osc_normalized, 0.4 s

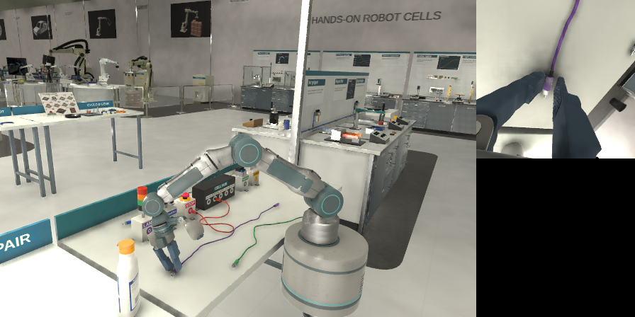R 460 425 26, -35 -5 -93, -93 -12 36, 20. Base. Camera -143 1298 736, 38 -88 -27, -91 -41 4

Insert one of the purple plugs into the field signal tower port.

[0.009, -0.005, -0.073, 0.000, 0.000, 0.000, 0.70, 0.000, 0.000, 0.000]
